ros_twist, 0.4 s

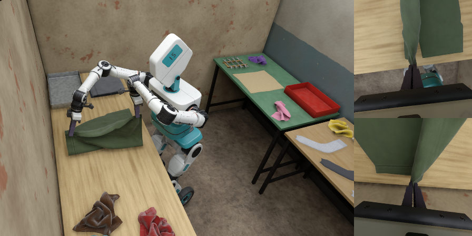R 639 -247 934, 35 1 -94, 32 94 13, 5. L 282 -60 1035, -7 3 -100, -34 -94 -1, 2. Base. Camera 1041 951 2134, -56 -50 -66, -73 67 11

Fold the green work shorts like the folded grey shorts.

right_twist: {linear: {x: -0.041, y: -0.116, z: -0.067}, angular: {x: 0.21, y: 0.04, z: 0.04}}
right_gripper: {position: 0.006}
left_twist: {linear: {x: -0.020, y: -0.106, z: -0.050}, angular: {x: 0.04, y: 0.10, z: 0.00}}
left_gripper: {position: 0.000}
cmd_vel: {linear: {x: 0.000, y: 0.000}, angular: {z: 0.000}}
